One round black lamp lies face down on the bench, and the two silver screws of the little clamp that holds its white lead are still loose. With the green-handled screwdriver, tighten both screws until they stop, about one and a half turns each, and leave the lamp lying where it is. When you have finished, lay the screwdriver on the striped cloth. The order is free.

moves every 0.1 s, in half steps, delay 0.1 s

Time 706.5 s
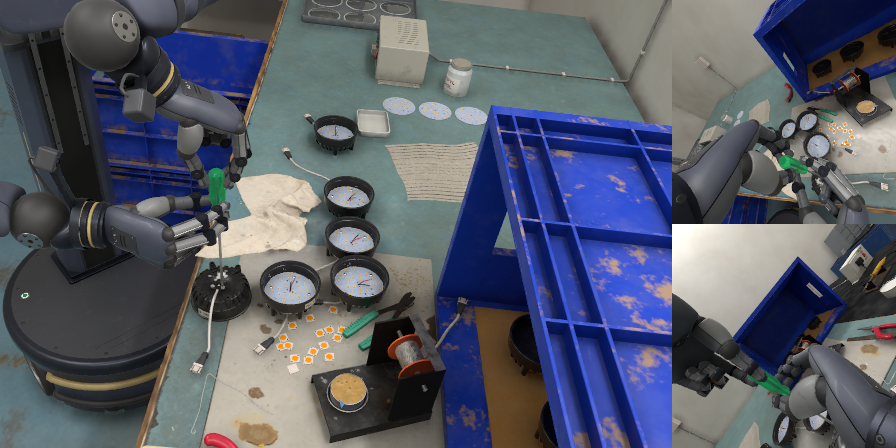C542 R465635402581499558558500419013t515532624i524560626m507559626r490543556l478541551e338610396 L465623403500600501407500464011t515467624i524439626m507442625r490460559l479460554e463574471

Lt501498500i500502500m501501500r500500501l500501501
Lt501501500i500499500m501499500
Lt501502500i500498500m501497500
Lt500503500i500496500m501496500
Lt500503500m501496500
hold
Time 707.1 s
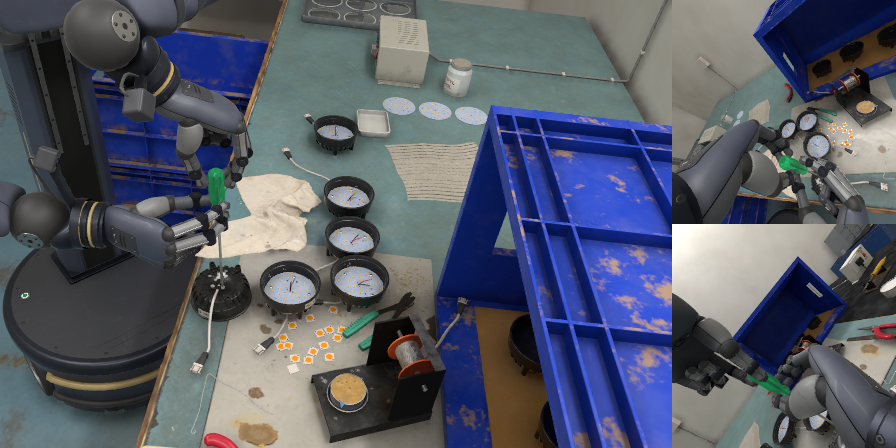C542 R465635402581499559559500419013t515532624i524560626m507559626r490543556l478541551e338610396 L465623403500600500407500464018t515470624i524436626m507438625r490460559l478461554e464574471

Lm500498500r500500502l501500502
Lm499499500r500499503l500500503
L502500496m499499500r500500504l500500503
L501500494t500494500i499507499m499505500r500500505l500500504
hold
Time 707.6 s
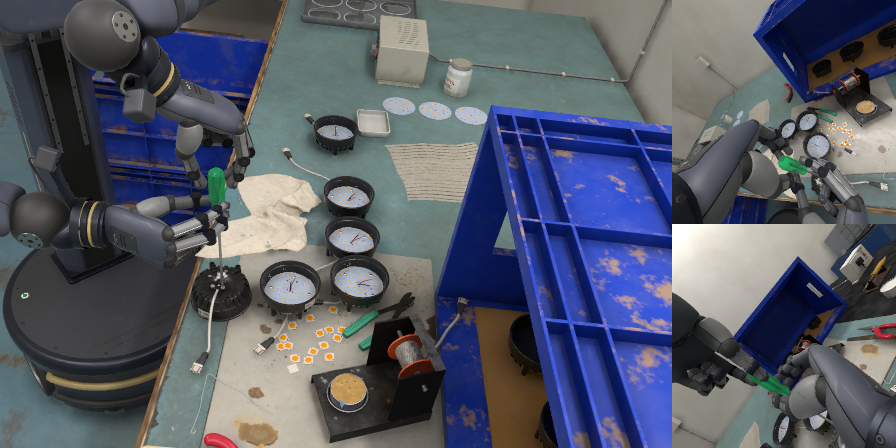C542 R465635402581499559559500419013t515532624i524560626m507559626r490543556l478541551e338610396 L466623403500600501407500464022t515472624i524434626m507436625r490460562l478461556e463574471

Li499507500
Lt500496499i500501500m500502499
Lt502484494i499507497m499507496r500500498l500500499
L502502499t503473489i498512495m499513494r500500497l501500497
Lt503471487i498514494m499514493
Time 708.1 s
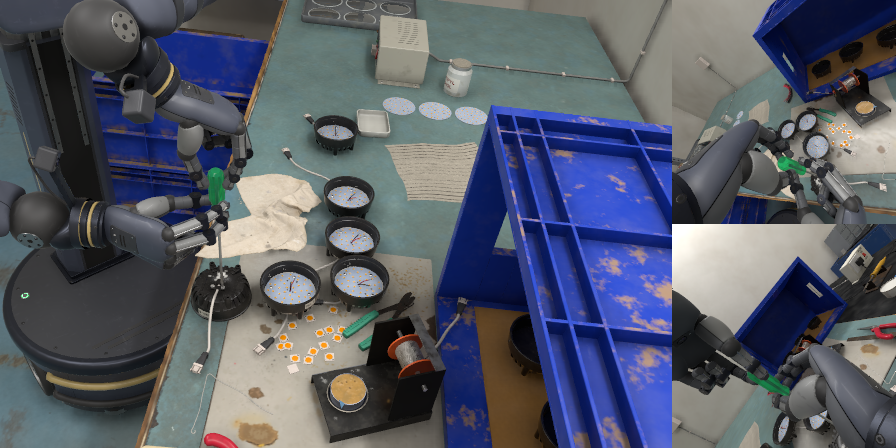C542 R465635402581499559559500419013t515532624i524560626m507559626r490543556l478541551e338610396 L466623403500600501407500464014t515468624i524440626m506438625r490460566l478461559e463574471

Lt504470486i497514494m500515493r500500497
Lt504469486i497515494m500516492r500500497l501500498
Lt504470486l500500498
Lt504470487i497514495r500500497l500500498
Lt504471487i497513495m498516493l500500498
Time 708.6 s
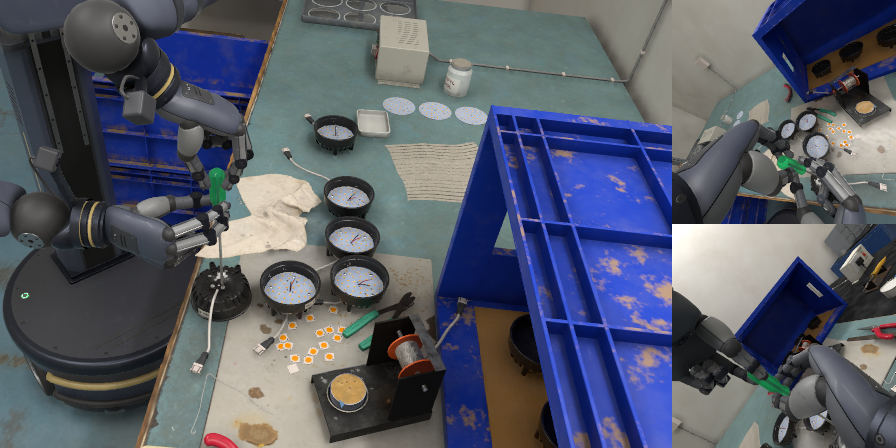C542 R465635402581499559559500419013t515532624i524560626m507559626r490543556l478541551e338610396 L466624403500600501407500464011t515466624i524442625m507439625r491460561l479461555e463574471

Lt503473488i497512495m498515493r500500497l500499498
Lt503475490i497511496m499514494r499499498l500499498
L500504500l500499498
Rt499513496i499492497m499495498 L500506500t504476490i497510496m500513494r499499499
Rt500502500i500499500m500499500 Lt503476491r500499499l500499499
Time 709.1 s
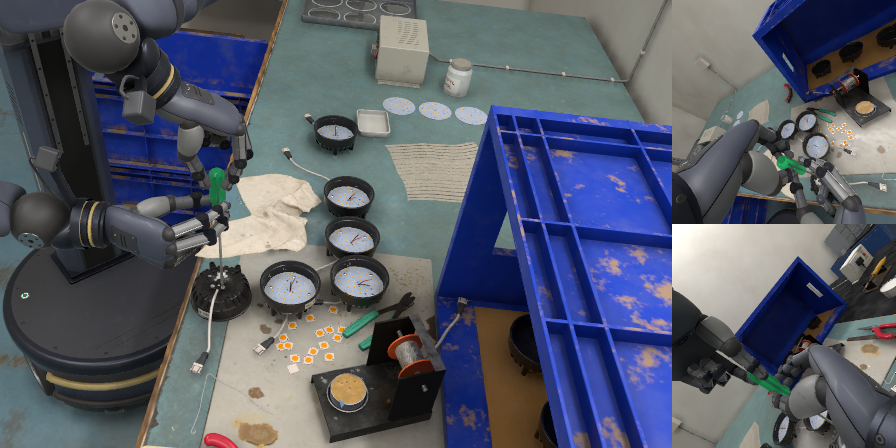C542 R465635402581499559559500419013t515532624i524560626m506559626r490543556l478541551e338610396 L466624403500600501407500464011t515466624i524441625m506439625r490459558l479459552e463574471

Rt500499500i500501500m500501500 L502506499t503477491
Rt500497500i499502500m500502500
Rt500497499i499503499m500503499 Lt503476490r500499499
Rt500494499i500507499m500508499r500499501l500499501
Rt500496500i500506499r500497503l501498503 Lt503475490i498512496m499514494r500499499
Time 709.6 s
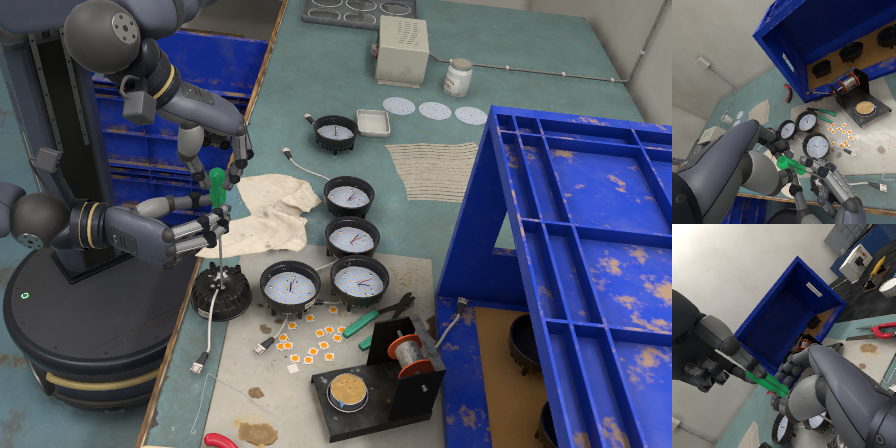C542 R465636402581500559559500419020t515528624i524564626m506562626r490543556l478541551e338610397 L466624403500600501407501464011t515466624i523441625m506439625r490458557l478459551e463574471

Rt500498500i500504500m500505500r500498506l500498505
Rm500501500r500499504 Lt503474489i498512495r500499499
Ri500499500r500500503l500500502 L500506500
R503498501r500500502l501500502 L501506502501514502500
L501506502501544502500
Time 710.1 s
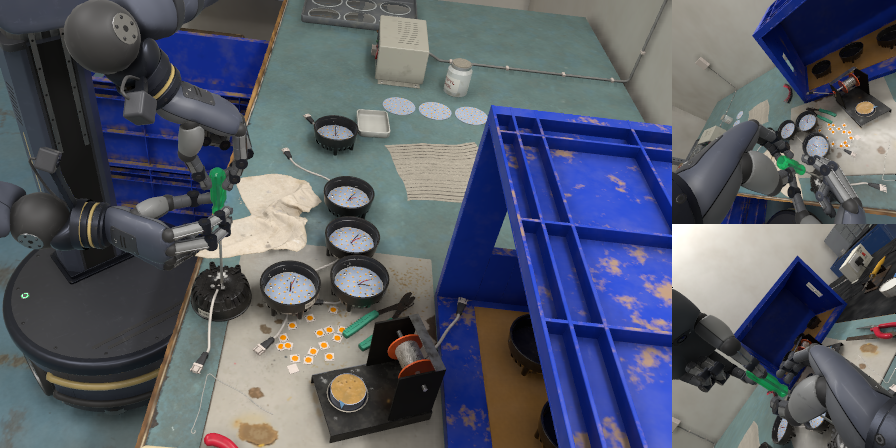C542 R465636402581500559559500419028t515525624i524568625m507568625r490540562l478539556e338610397 L466624403500600501406500467010t515466624i524441625m505439625r490457556l478459551e464574471

R501500502r500500502 L501506502500572500500
Rr500500502l500500502 L501506502500582500500e574490547
Rr500500502 L501506502501584502500t500474489i497513495m501513494
Rr500500502l500500502 L500506500501584502500i497514495e565488551
Rr500500502 L500506500501586502500t498474489
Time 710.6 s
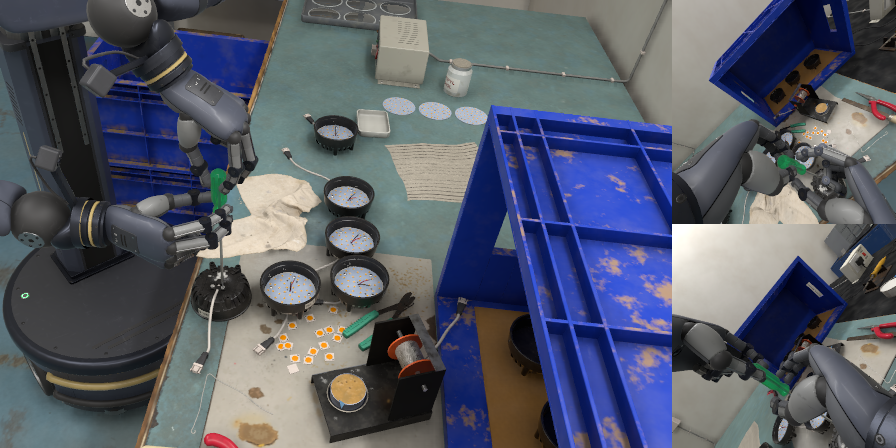C542 R465636402581500559559500419028t515525624i524568625m507568625r490540565l478539559e338611397 L466624402501600500407500536010t518465624i524440625m505440625r490457556l478459551e481571482

L498508501501586502500
L499508503499572503500
L499506503499542503500t497475490
hold
Lt496475490
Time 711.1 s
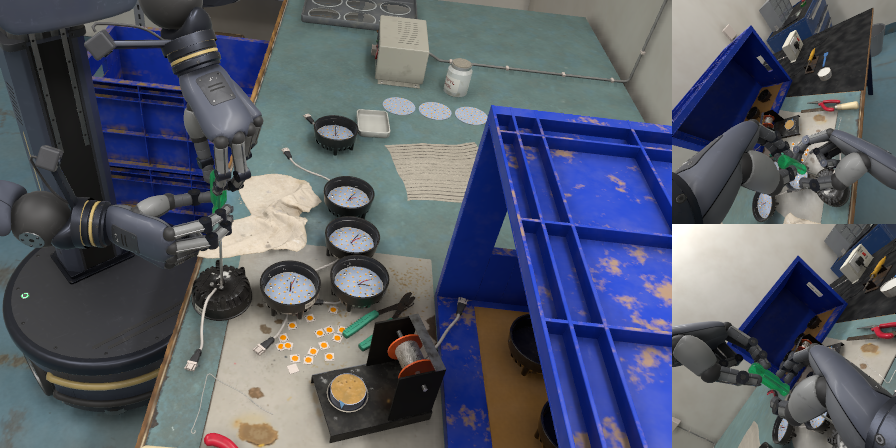C542 R465635402581500559559500419028t515525624i524568625m507568625r490540566l478539559e338611397 L466624403500600500434500575010t518465624i524440625m506440625r490457556l478459551e490572492

hold
L500506500500500500500t495476490i498514495m500512494
hold
R498504497497500502500t500492500i500509500m500508500 L501508502500498500500
R488510489494500509500t500483500i500517500m500517500 L498508501501494502500t494477490i497512495
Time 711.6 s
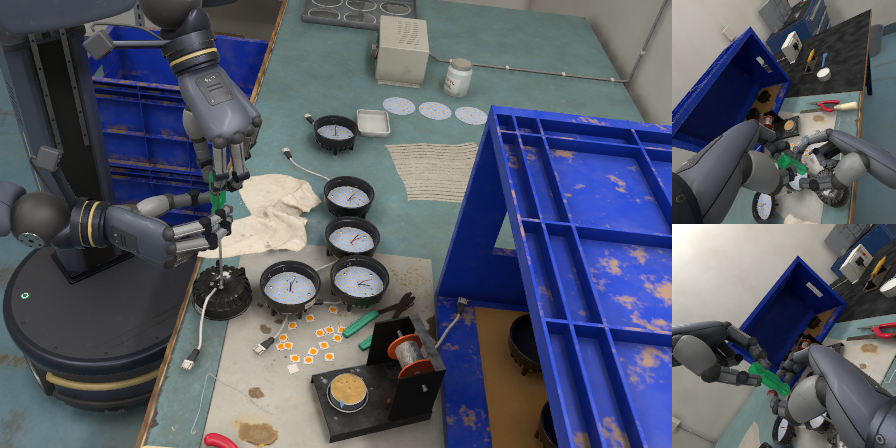C542 R465636402581500559559500419028t515525624i524568625m507568625r490540566l478539559e338611397 L466624403500600500434500575010t518465624i525441625m506440625r490457556l478459551e490572492

R480516484490500514500t500476500i500524500m500524500 L495508503501492502500
R478520485488500518500t500473500i500526500m500526500 L495508503500490500500
R483524489486502519500t500479500i499520500m500523500 L495508503500490500500t496476490e494494494
R488524493486502519500t500485498e479512509 Lt497475489m500513494e497496495
R496522505488498518500i500506499e483536521 Lt497474489i497512496
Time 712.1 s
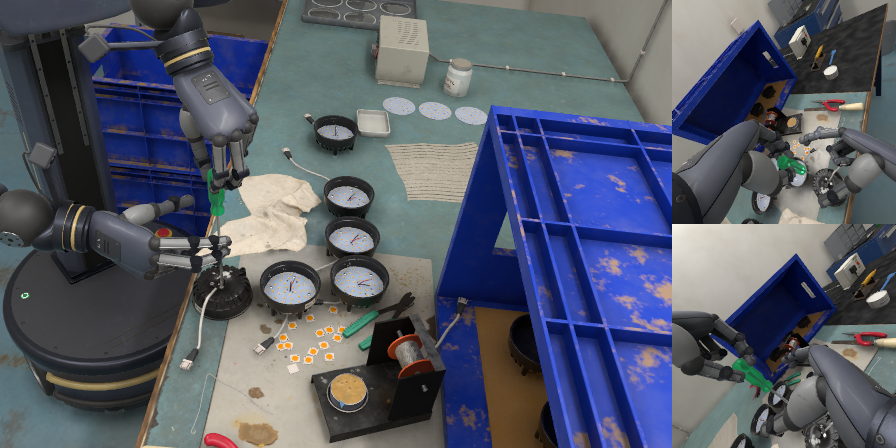C542 R460642399580520557558500418096t515490624i523603625m507604626r490540566l478539559e333610397 L465624403500600499428501569010t515466624i524441625m506439625r490457556l478459551e489571490

R499518506489500517500e481568541
R498522501489502517500t500499500e486578548
R497522499488502518500t501499500e493560540 Li498513495m500514493
R499522503488502518500t500499500
R502524506486502519500
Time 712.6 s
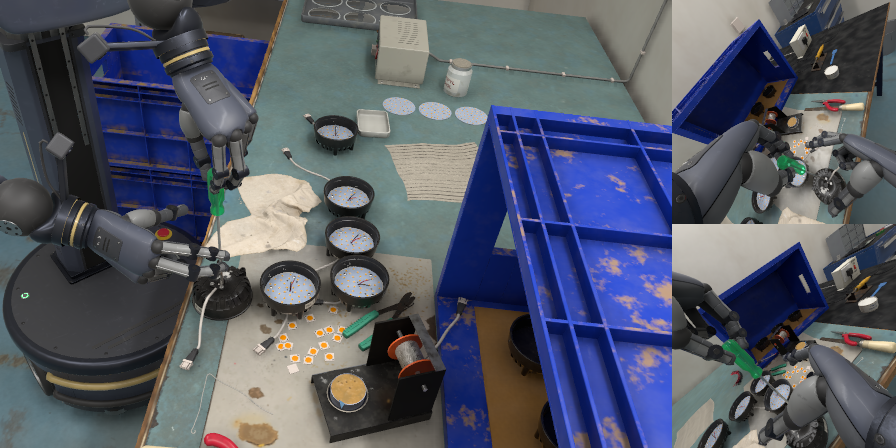C542 R459648400576538553558500418096t516487623i524604625m507606626r490540566l479539559e330625406 L465624403500600499428501569010t515466624i524441625m506439625r490457556l478459551e489571490

R503524508486502519500t499501500 L501508502t497475490i497512496m500514494
R505524508487502520500
R505526508485500522500
R505528508484500520500
R505530508486502519500 Lt497476490i498511495m500513494
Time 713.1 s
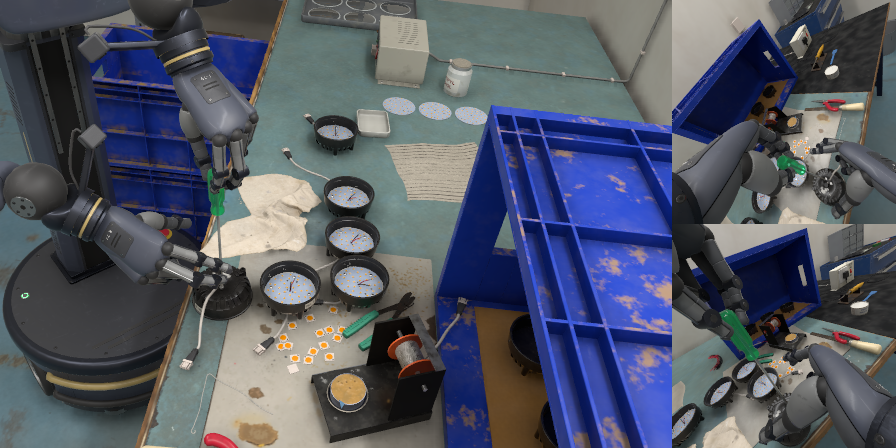C542 R460656402567558546557500418096t515488623i524604625m507606626r490540566l479539559e334630410 L465624403500600499428501569011t515466624i524441625m506439625r490457556l478459551e489571490

R507536510487502520500 Lt497477490
R508542512487500520500 Lt497477491
R508542509490500514500 Lt497476490
R507538507 Lt497475489m500514493
R506534506 Lt497474489i498512495
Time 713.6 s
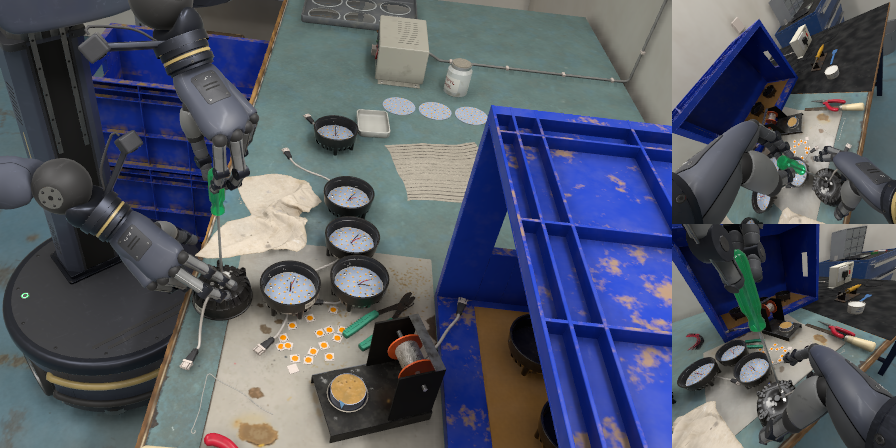C542 R461666404559571540556500417096t515488623i524604625m507606626r490540566l479539559e339634413 L465624403500600499428501569011t515466624i524442625m506439625r490457556l478459551e489571490

R507526503
R507526503 Lt498474489
R508530504 Li497511496m499515493
R508532504
R507532503e508504504
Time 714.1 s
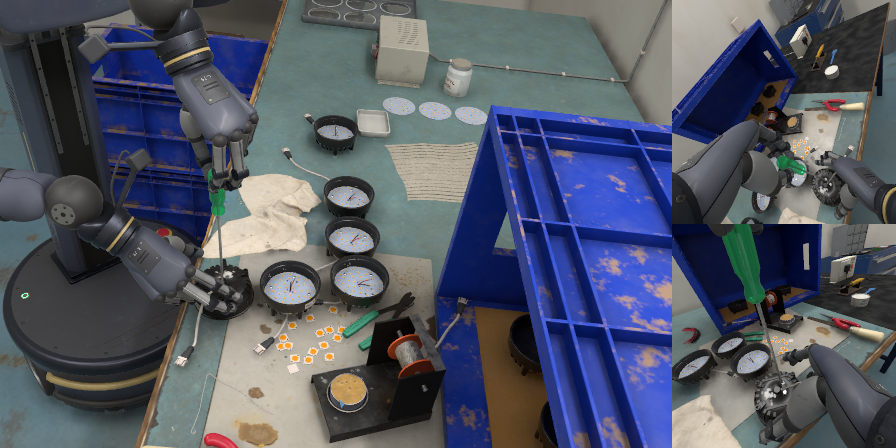C542 R463674405559570540556500417096t515488623i524604625m507606626r490540566l479539559e341637415 L465624403500600499428501569010t512466624i524442624m507438625r490457556l478459551e489571490

R503528501e507502503 Lt501474489m499516493
R502520499
R500514500
hold
Lt502475490
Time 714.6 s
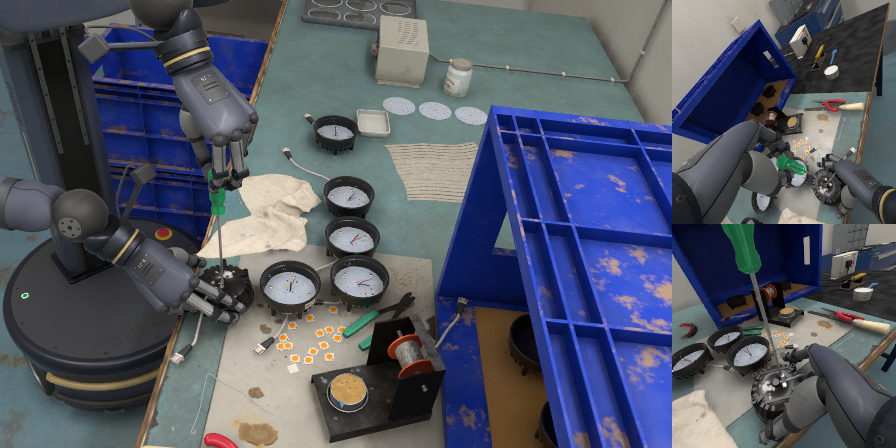C542 R464679406559570540556499417096t515488623i524604625m507606626r490540566l479539559e342637416 L465624403500600499428501569010t512466624i524442625m506438625r490457556l478459551e489571490

Rt500504501i500498500m500499499
Rt500510502i500495501m500495500
Ri500496500
Rt500507500i500500499m500494500
Rt500504500i500507498m500495500 Lt503475490
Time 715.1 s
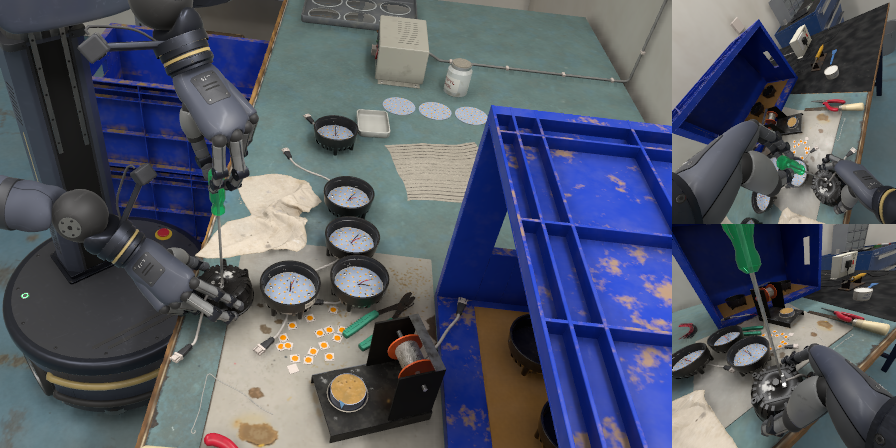C542 R464679406559570540556499417086t515497625i524597627m507601625r490540566l479539559e342637416 L465624403500600499428501569010t513466624i524442625m506438625r490457556l478459551e489571490

Rt500504500i500507498m500495500
Rt500499500m500495500
Rt500509501i500499500
Rt501522500i500491502m500490500r500500497l500501498
Rt501534498i499486503m500484500l501500497 Lt504475490
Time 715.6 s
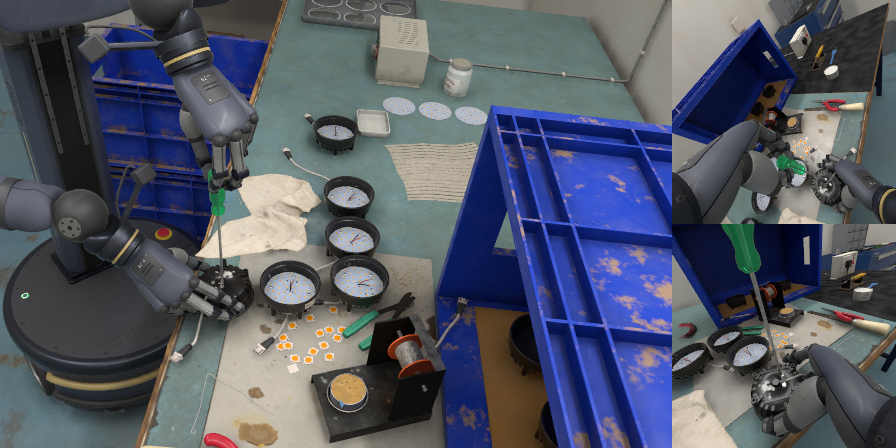C542 R464679406559570540556499417083t515500625i523598627m507598625r490540566l478539559e342637416 L465624403500600499428501569010t513466624i524442625m506438625r490457556l478459551e489571490

Rt501535497i499488502m500483499r500500497l501501497
Rm500483499r500500497l501501498
Rt501529498i499492501m500485499r500500497l501500498
Rt500523499i499496501m500489500l500500498
Rt500516500i499499500m500492500r500500497l500500498
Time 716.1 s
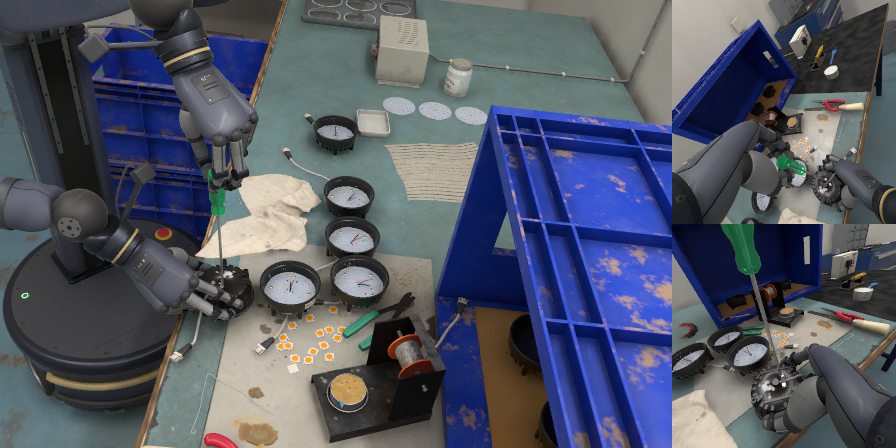C542 R463678406559570540556500417079t516502625i524595627m506597625r490540561l479540555e342637416 L465624403500600499428501569010t513466624i524442625m506438625r490457556l478459551e489571490

Rt500510500i500502499m500495500r500501498
Rt499508500i500503499m500496500r500501500
Rr500501502l500500501 Lt505475490
Ri499502499m500495500l500500502
Rt500511501i499501500m500494501
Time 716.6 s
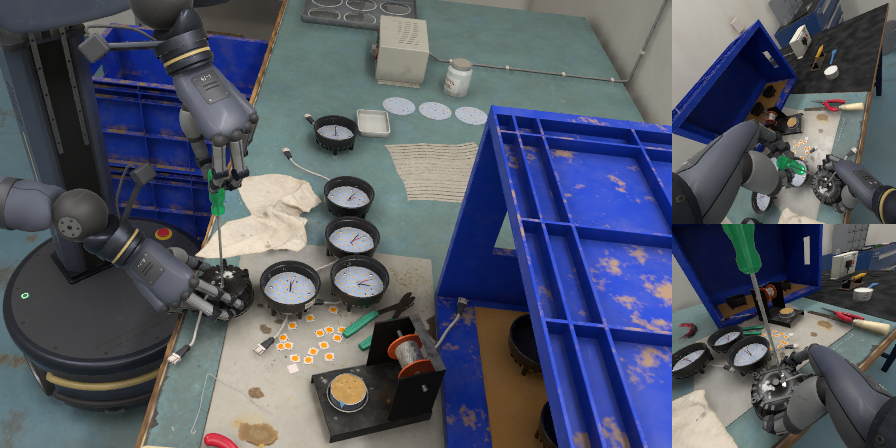C542 R464678406559571540556499417082t516501624i524597627m506598625r490541561l479540555e342637416 L465624403500600499428501569011t514466624i524442625m506438625r490457556l478459551e489571490

Rt500512501i499500500m500493500
Rt500513501i500499500
Rt500511501i500499500 L500508500
Rt500508500i500501499m500495500 L499506498
L498506497503502501500
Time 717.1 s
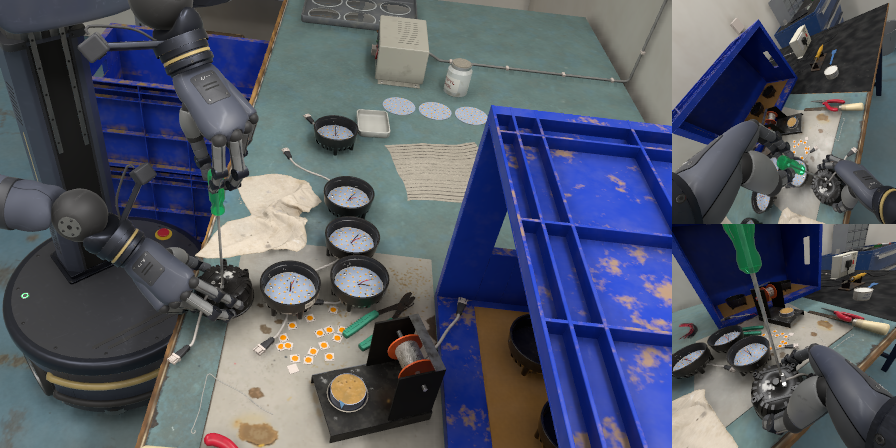C542 R463679406559570540556500417081t516501625i524597627m506598625r490541561l479540556e342637416 L465624403500600499428501569011t514466624i524442625m506438625r490457556l478459551e489571490

L498504497503506501500
L501504497500510500500
Ri500499500m500493500r500499501 L502504499500508500500
hold
hold
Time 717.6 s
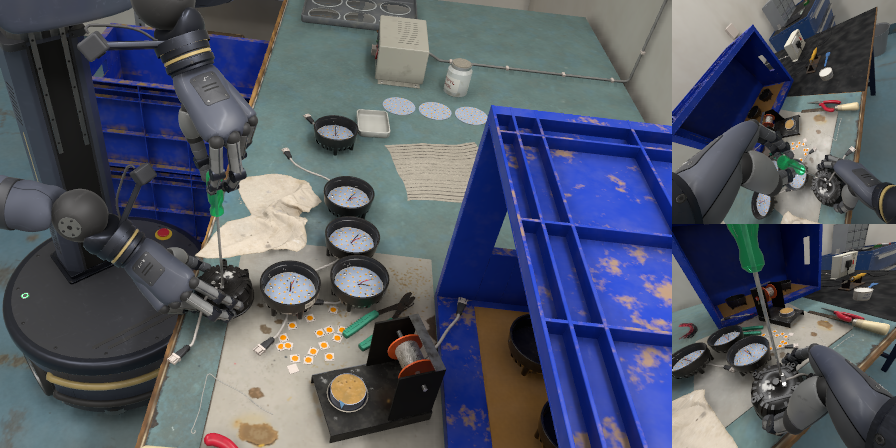C542 R464679406559571540556499417082t516501624i523598626m506598625r491541562l479540556e342637416 L465624403500600500432500573011t515466624i524442625m506439625r490457556l478459551e490571491

hold
Rt499510501 L500502500501494502500
L500500500501490502500
L500500500500492500500
L500500500
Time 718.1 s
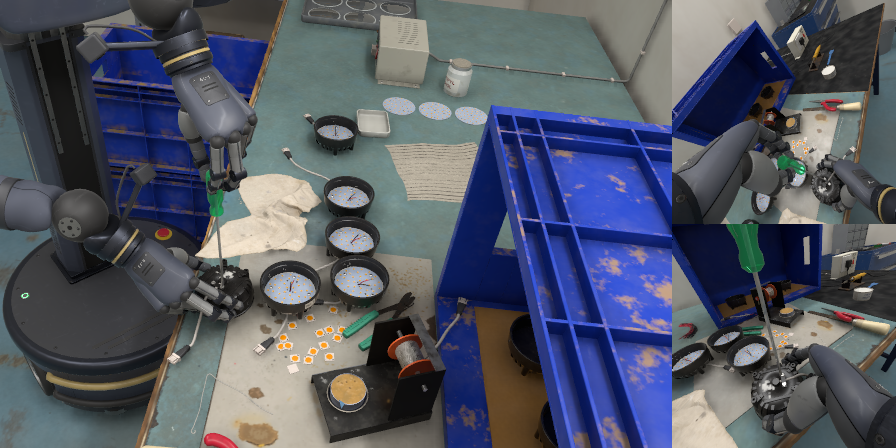C542 R464679406559570540556500417082t516501624i523597626m506598625r491540562l479540556e342637416 L465624403500600500429500570011t515466624i524442625m506439625r490457556l478459551e489571490

hold
hold
L500498500500512500500
L499498498500518500500t504476490m499515493
L502498499501498502500
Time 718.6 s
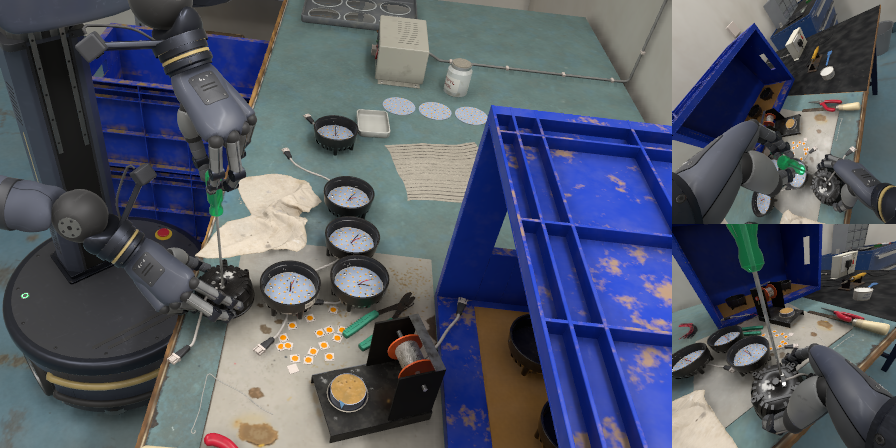C542 R464679406559570540556500417082t516501624i523597626m506598625r491540562l479540556e342637416 L465623403501600500432500573011t515466624i524442625m506439625r490457556l478459551e489571490

L500498500501478502500
hold
L499500498500500500500
L500500500500506500500t502479492i497510496m500512494
Lt502483494i497508497m500510495
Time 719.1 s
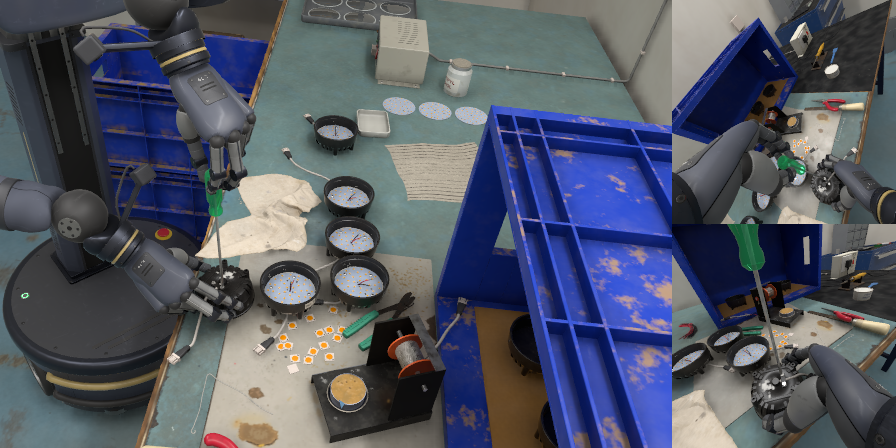C542 R464679406559570540556500417081t516501625i524597626m506598625r491540562l479540556e342637416 L465623402500600501428500569010t516466624i524442625m506439625r490457556l478459551e488571489

L500500500
hold
Lt501482494
L500502500
L500504500
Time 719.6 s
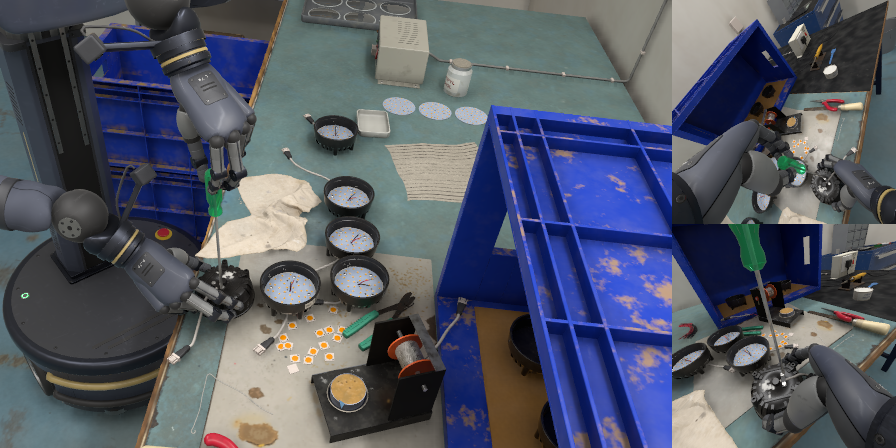C542 R464679406559570540556500417081t516501625i524598626m506598625r491540562l479540556e342637416 L464623402500600501428500569011t516467624i523441625m506439625r490457556l478459551e488572489

L500506500t501481493i498509497m500511495
L501506502
L505506504t500479493i498510497
L508506504t501476491i498511496m500513494
L508506504t501474489i498513495m500514493
